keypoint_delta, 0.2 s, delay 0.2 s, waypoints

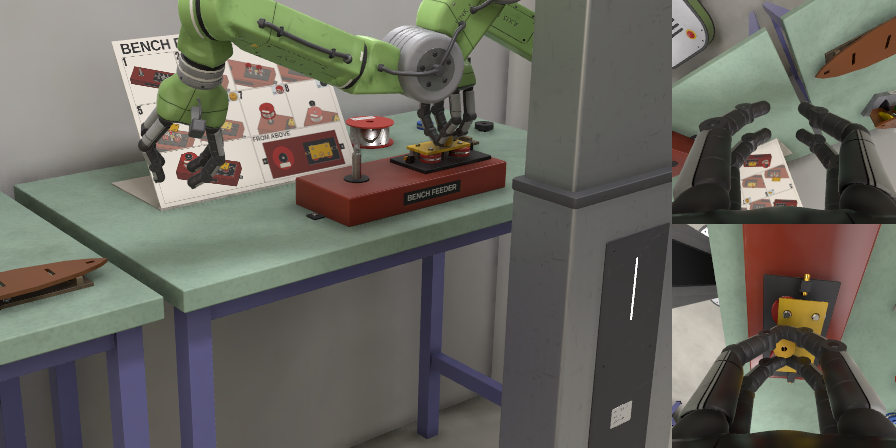R 193 470 1804, 0 100 0, -69 0 72, 0, tips 19 -4 146, 18 3 145, -18 5 146, -18 -2 144. L -219 411 1403, -28 91 30, -95 -22 -21, 30, tips 18 23 146, 18 -23 146, -18 -23 147, -18 23 147. Base. Camera 569, 0 33 94, 100 0 0

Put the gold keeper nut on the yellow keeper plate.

R500500500493500497506500505t500513493i500483491m500482490r500514493 L500500500504501500496499498i500502500m500501499r500500500 B500500500
